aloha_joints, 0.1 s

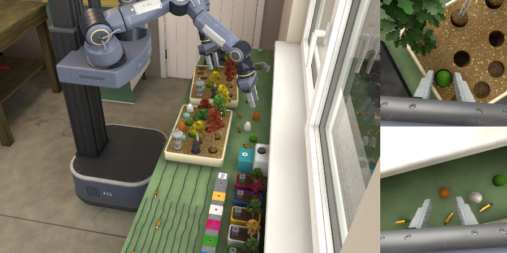R joints -33 90 -68 63 -115 -43 166, 680 -135 87, 34 -5 -94, -16 -99 0, 46. L joints 1 52 -12 114 -28 -5 -10, 464 192 60, 30 -17 -94, -49 -87 0, 37. Torso joints 493. Base. Camera 676 -1444 917, -16 78 -60, 98 20 1
[0.010, 0.907, -0.212, 1.996, -0.494, -0.084, -0.183, 0.33, -0.581, 1.564, -1.188, 1.107, -2.003, -0.746, 2.891, 0.41, 0.493, 0.000, 0.000, 0.000]

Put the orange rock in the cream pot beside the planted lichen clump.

[0.007, 0.904, -0.213, 1.998, -0.493, -0.083, -0.182, 0.39, -0.581, 1.566, -1.188, 1.107, -2.002, -0.744, 2.891, 0.41, 0.493, 0.000, 0.000, 0.000]
